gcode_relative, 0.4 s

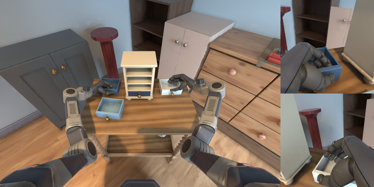R 636 -184 835, 11 75 -65, 96 9 27, 42, tips 14 18 125, 21 75 125, 4 75 125, -12 76 122, -28 77 110. L 644 174 783, 11 -76 -64, -95 10 -28, 7, tips 15 -34 124, 21 -58 125, 4 -54 125, -12 -52 122, -27 -53 109. Base. Head 0 48. Camera 113 0 1349, 67 0 -75, 0 -100 0

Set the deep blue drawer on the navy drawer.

T1 G91 G1 X0.1 Y1.5 Z0.3 A0.0 B0.0 C0.0 S41.8
T2 G91 G1 X0.0 Y0.2 Z2.3 A0.0 B0.0 C0.0 S0.0
T2 M100 (thumb) -0.9 4.5 2.0
T2 M100 (index) 0.1 -2.0 0.1
T2 M100 (middle) -0.1 -2.0 0.2
T2 M100 (ring) -0.1 2.7 -1.4
